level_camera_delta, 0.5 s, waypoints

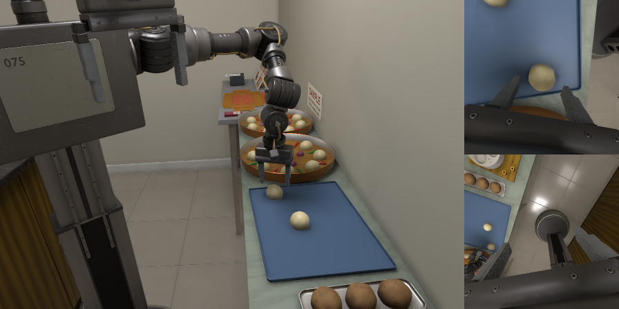R -131 91 436, 0 100 0, -81 0 -59, 110. L 104 516 872, 0 100 0, -94 0 34, 70. Base. Camera 578, -3 43 90, 100 6 0

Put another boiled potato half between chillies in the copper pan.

R501500501500500500500 L500540501500501500496 B500500500
